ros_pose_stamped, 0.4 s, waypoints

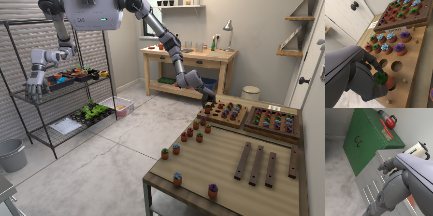R 259 -290 214, 0 -1 -100, 100 0 0, 96, tips 15 -12 123, 26 105 124, 5 106 125, -16 106 122, -40 102 103. L 208 643 81, -1 0 -100, 26 -97 0, 16, tips 15 -24 124, 22 -67 125, 5 -45 63, -12 -42 56, -28 -40 51. Base. Camera 1235 317 622, -88 4 -46, 5 100 -2
right_pose: {position: {x: 0.2592, y: -0.2901, z: 0.2143}, orientation: {x: 0.707, y: 0.707, z: -0.003, w: 0.001}}
right_gripper: {position: 0.0960}
right_thumb: {thumb_x: 0.0150, thumb_y: -0.0121, thumb_z: 0.1231}
right_index: {index_x: 0.0259, index_y: 0.1054, index_z: 0.1244}
right_middle: {middle_x: 0.0050, middle_y: 0.1063, middle_z: 0.1253}
right_ring: {ring_x: -0.0161, ring_y: 0.1062, ring_z: 0.1217}
right_little: {little_x: -0.0397, little_y: 0.1020, little_z: 0.1032}
left_pose: {position: {x: 0.2085, y: 0.6431, z: 0.0805}, orientation: {x: -0.992, y: -0.130, z: 0.004, w: 0.001}}
left_gripper: {position: 0.0165}
left_thumb: {thumb_x: 0.0146, thumb_y: -0.0242, thumb_z: 0.1242}
left_index: {index_x: 0.0222, index_y: -0.0668, index_z: 0.1253}
left_middle: {middle_x: 0.0050, middle_y: -0.0446, middle_z: 0.0629}
left_ring: {ring_x: -0.0117, ring_y: -0.0419, ring_z: 0.0560}
left_little: {little_x: -0.0276, little_y: -0.0395, little_z: 0.0512}
base: {forward: 0.0000, left: 0.0000, turn_left: 0.000}

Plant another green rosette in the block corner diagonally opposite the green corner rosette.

right_pose: {position: {x: 0.2593, y: -0.2902, z: 0.2144}, orientation: {x: 0.707, y: 0.707, z: -0.002, w: 0.001}}
left_pose: {position: {x: 0.2088, y: 0.6422, z: 0.0545}, orientation: {x: -0.992, y: -0.130, z: 0.003, w: 0.002}}
left_gripper: {position: 0.0010}
left_thumb: {thumb_x: 0.0161, thumb_y: -0.0350, thumb_z: 0.1217}
left_index: {index_x: 0.0213, index_y: -0.0560, index_z: 0.1219}
left_middle: {middle_x: 0.0050, middle_y: -0.0446, middle_z: 0.0628}
left_ring: {ring_x: -0.0116, ring_y: -0.0419, ring_z: 0.0559}
left_little: {little_x: -0.0274, little_y: -0.0396, little_z: 0.0511}
base: {forward: 0.0000, left: -0.0001, turn_left: 0.000}
